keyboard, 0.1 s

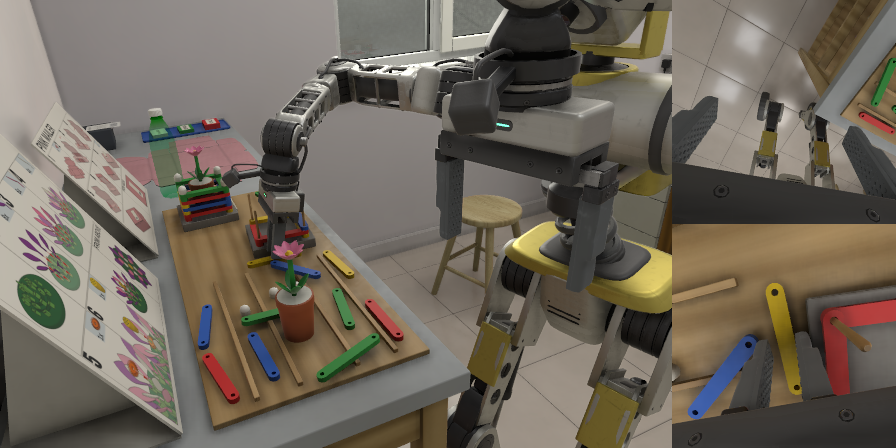R -146 431 806, -18 98 -7, -36 0 93, 21. L 128 202 358, 0 100 0, -62 0 78, 110. Base. Camera 1355, -3 43 90, 100 7 0

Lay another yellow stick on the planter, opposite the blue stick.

R> f4
